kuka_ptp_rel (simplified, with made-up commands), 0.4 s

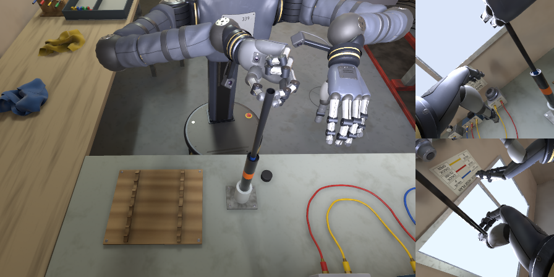R joints 101 35 -78 107 14 -56 -19, 662 -83 1243, 92 -33 20, 34 94 -1, 9, tips 15 34 124, 24 59 125, 6 57 125, -10 40 60, -20 39 54. L joints 102 37 -79 100 53 -60 53, 653 74 1111, 47 -16 -87, -82 28 -50, 96, tips 15 12 123, 21 -106 124, 4 -106 125, -13 -107 122, -28 -104 102. Torso joints 578. Base. Camera 927 -221 1530, -56 7 -83, 14 99 -1

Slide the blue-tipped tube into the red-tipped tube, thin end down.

R: PTP_REL {A1 -6.74, A2 1.08, A3 -2.95, A4 5.14, A5 -12.06, A6 -1.71, A7 4.97}
R: GRIP(0.0)
L: PTP_REL {A1 0.15, A2 -0.06, A3 0.06, A4 -0.14, A5 0.21, A6 -0.07, A7 -0.14}
SET_torso({t1 -1.6})
